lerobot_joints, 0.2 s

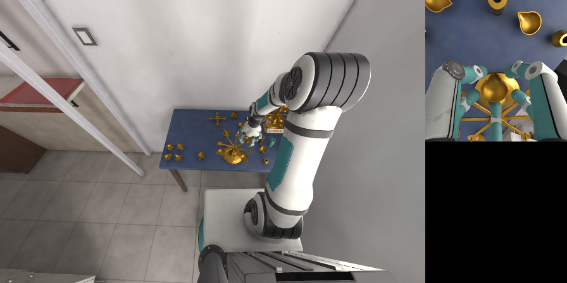R joints 5 24 122 -2 33 -154, 503 -40 122, 2 -2 -100, -87 49 -3, 53, tips 0 -35 147, 33 -11 147, 20 27 146, -20 28 147, -33 -11 146. Torso joints 692. Base. Camera 13 186 846, 55 -1 -84, -1 -100 0
{"j1.pos": 4.7, "j2.pos": 23.7, "j3.pos": 122.0, "j4.pos": -1.8, "j5.pos": 33.0, "j6.pos": -153.5, "grip.pos": 34, "thumb_x.pos": 0.0, "thumb_y.pos": -35.1, "thumb_z.pos": 146.6, "index_x.pos": 32.8, "index_y.pos": -11.2, "index_z.pos": 146.7, "middle_x.pos": 20.1, "middle_y.pos": 27.5, "middle_z.pos": 146.3, "ring_x.pos": -20.2, "ring_y.pos": 28.0, "ring_z.pos": 146.7, "little_x.pos": -32.8, "little_y.pos": -10.9, "little_z.pos": 146.4, "t1.pos": 692.1, "forward.pos": 0.0, "left.pos": 0.0, "turn_left.pos": 0.0}

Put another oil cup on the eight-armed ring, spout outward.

{"j1.pos": 4.5, "j2.pos": 21.8, "j3.pos": 121.8, "j4.pos": -1.7, "j5.pos": 35.0, "j6.pos": -153.4, "grip.pos": 41, "thumb_x.pos": 0.0, "thumb_y.pos": -42.1, "thumb_z.pos": 146.6, "index_x.pos": 39.8, "index_y.pos": -13.2, "index_z.pos": 146.7, "middle_x.pos": 25.0, "middle_y.pos": 33.4, "middle_z.pos": 146.3, "ring_x.pos": -24.2, "ring_y.pos": 34.0, "ring_z.pos": 146.7, "little_x.pos": -39.8, "little_y.pos": -12.9, "little_z.pos": 146.4, "t1.pos": 692.1, "forward.pos": 0.0, "left.pos": -0.1, "turn_left.pos": 0.0}
